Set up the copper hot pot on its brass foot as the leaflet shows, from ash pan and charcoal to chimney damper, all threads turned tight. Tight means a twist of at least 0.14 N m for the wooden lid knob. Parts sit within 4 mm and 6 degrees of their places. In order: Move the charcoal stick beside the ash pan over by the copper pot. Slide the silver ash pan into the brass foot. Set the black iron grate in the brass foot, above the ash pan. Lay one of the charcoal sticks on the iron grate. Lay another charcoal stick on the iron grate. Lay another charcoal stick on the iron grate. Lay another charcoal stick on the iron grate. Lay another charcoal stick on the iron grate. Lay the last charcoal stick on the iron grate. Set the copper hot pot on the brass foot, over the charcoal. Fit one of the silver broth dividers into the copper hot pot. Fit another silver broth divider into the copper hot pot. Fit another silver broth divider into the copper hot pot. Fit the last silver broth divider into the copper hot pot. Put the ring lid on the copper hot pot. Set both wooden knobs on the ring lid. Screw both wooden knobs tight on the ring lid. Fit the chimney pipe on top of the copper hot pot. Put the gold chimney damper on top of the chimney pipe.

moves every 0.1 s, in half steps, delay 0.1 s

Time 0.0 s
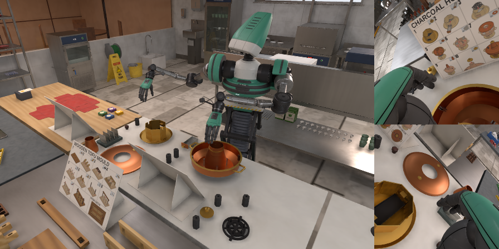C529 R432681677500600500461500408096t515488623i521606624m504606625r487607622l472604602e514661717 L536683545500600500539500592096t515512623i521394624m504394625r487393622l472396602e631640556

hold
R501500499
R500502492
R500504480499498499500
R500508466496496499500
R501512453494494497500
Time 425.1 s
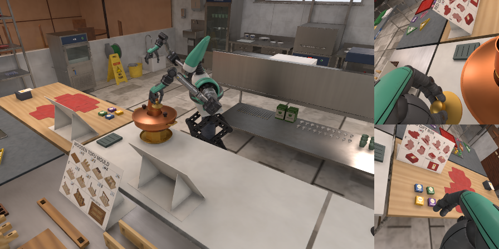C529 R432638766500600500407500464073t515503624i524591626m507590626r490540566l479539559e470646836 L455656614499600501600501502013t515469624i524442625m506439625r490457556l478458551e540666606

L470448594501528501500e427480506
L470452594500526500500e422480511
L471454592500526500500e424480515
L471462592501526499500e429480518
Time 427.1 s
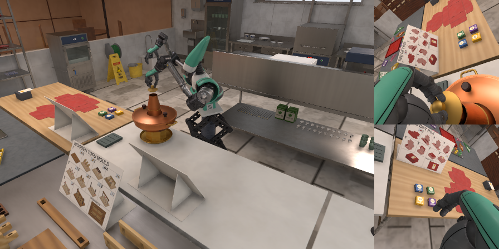C529 R432638766500600500407500464073t515503624i524591626m507590626r490540566l479539559e470646836 L446647650497600500595503468013t516469624i524442625m506439625r490457556l478458551e517661610

L501512499497500500500
L500520500
L500526500
L500526500
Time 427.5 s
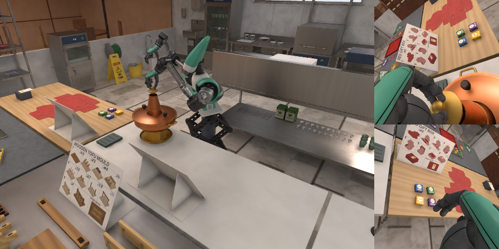C529 R432638766500600500407500464073t515503624i524591626m507590626r490540566l479539559e470646836 L446651650497600499595502468013t516469624i524442625m506439625r490457556l478458551e519663609

L501522499
L501516499
L501514501
L501510501
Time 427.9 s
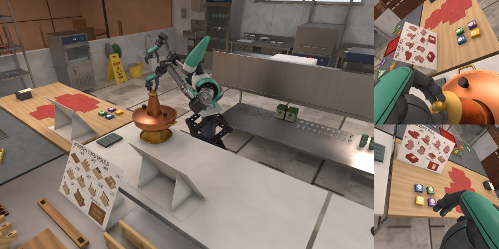C529 R432638766500600500407500464073t515503624i524591626m507590626r490540566l479539559e470646836 L446655650497600499595502468013t516469624i524442625m506439625r490457556l478458551e521664609

L500508500
Lt500486496
hold
hold
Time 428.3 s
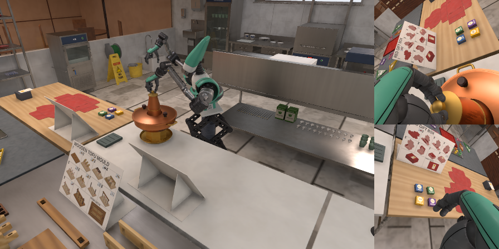C529 R432638766500600500407500464073t515503624i524591626m507590626r490540566l479539559e470646836 L446657650497600499595502468013t516469624i524442625m506439625r490457556l478458551e522665608

Lt500490497i499502499m500507497
Lt500497499i500501500m500502499
L501496501t500501500i500499500m500499500
L501490501t500501500i500499500m500499500
L500468500t500502500i500498500m500498500
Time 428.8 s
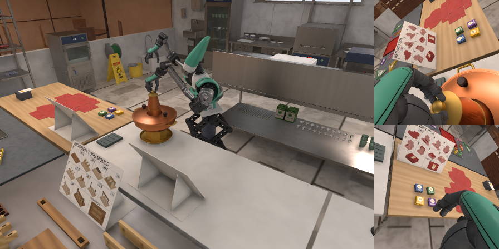C529 R432638766500600500407500464073t515503624i524591626m507590626r490540566l479539559e470646836 L446656650497600499595502468015t516470624i524442625m507438625r490457556l478458551e522665608

L501444504500498500500t500502500i500497500m500498500
L509430520501486499500t500506500i500491500m500494500r500501502l500501501
Re499500499 L516430538500472497500t500511500i500486500m500489500l501502503e461454523
L520442551500464497500t499515500i500482500m500485500r500502506l501502506e469448523
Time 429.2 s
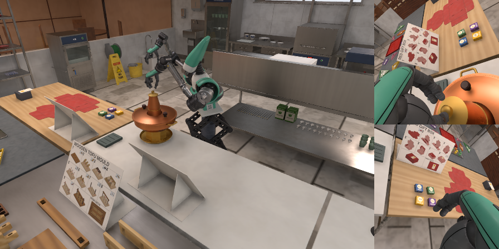C529 R432638766500600500407500464073t515503624i524591626m507590626r490540566l479539559e470646836 L446647651498600500596502471021t516473624i524438625m507435625r490458556l478459551e516661610

L522456552500462497500t499515500i500483500m500484500r500501504l500500504e482444521
L519472544500468497500l500500503e495450517
L514478531499476499500r500500502l500500502e502458513
L509490517500488500500r500500502
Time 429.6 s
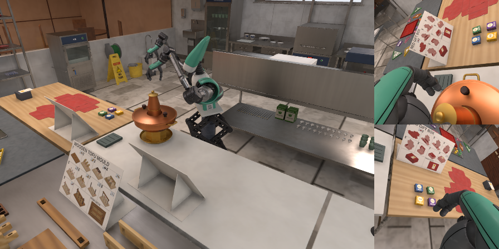C529 R432637766500600500407500464073t515503624i524591626m507590626r490540566l479539559e470646836 L450637661500600499600500496057t515489625i524418625m507417625r490459562l478460556e512650615

Lr500500502l500500502
Lr500500502
Lr500500502
Lr500500502l501500501
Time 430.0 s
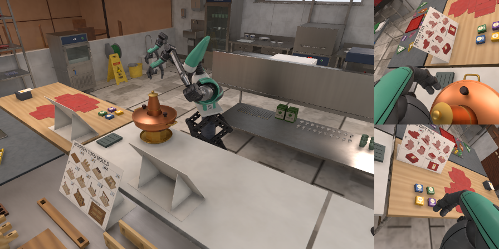C529 R432638766500600500407500464073t515503624i524591626m507590626r490540566l479539559e470646836 L451636663500600499600500502060t515491624i524416625m507416625r490459564l478460558e512647616

hold
Ll501501501
hold
hold
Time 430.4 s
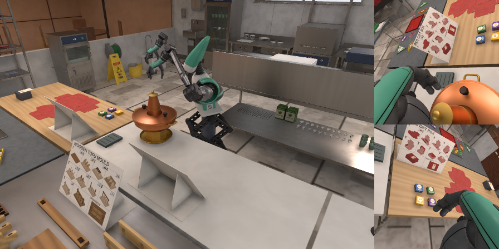C529 R432638766500600500407500464073t515503624i524591626m507590626r490540566l479539559e470646836 L451636663500600499600500501060t515491624i524416625m507416625r490459566l479461560e512647616

hold
hold
hold
hold
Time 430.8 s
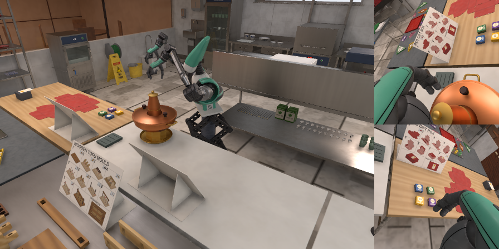C529 R432638766500600500407500464073t515503624i524591626m507590626r490540566l479539559e470646836 L451636663500600499600500501060t515491624i524416625m507416625r490459566l479461560e512647616

done
